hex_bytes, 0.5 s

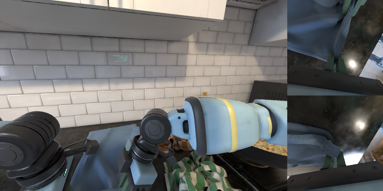R -56 322 207, -42 90 -11, 34 5 -94, 10. L -174 321 173, 12 99 9, 33 5 -94, 8. Base. Head 0 15. Camera 1285, 0 26 97, 100 0 0

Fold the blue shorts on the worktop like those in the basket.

6E073859E9147FE780F4C84574E54B93F80B810F6A800800800800800
